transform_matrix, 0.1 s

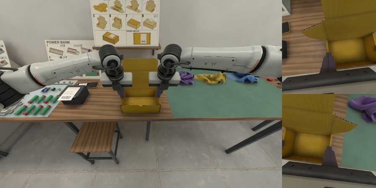R 542 -98 89, 30 1 -95, 1 -100 -1, 0. L 537 105 89, 30 1 -95, 2 -100 -1, 0. Base. Head 0 43. Camera 151 0 457, 73 0 -68, 0 -100 0
right matrix: 0.954 0.009 0.299 0.542 0.007 -1.000 0.009 -0.098 0.299 -0.006 -0.954 0.089; gripper: 0.000
left matrix: 0.954 0.020 0.300 0.537 0.017 -1.000 0.013 0.105 0.301 -0.008 -0.954 0.089; gripper: 0.000
base: 0.000 0.000 0.000
head: 0.000 0.750

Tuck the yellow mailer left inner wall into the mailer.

right matrix: 0.956 0.008 0.293 0.542 0.008 -1.000 0.004 -0.099 0.293 -0.002 -0.956 0.093
left matrix: 0.956 0.019 0.294 0.537 0.016 -1.000 0.013 0.105 0.294 -0.007 -0.956 0.093; gripper: 0.005
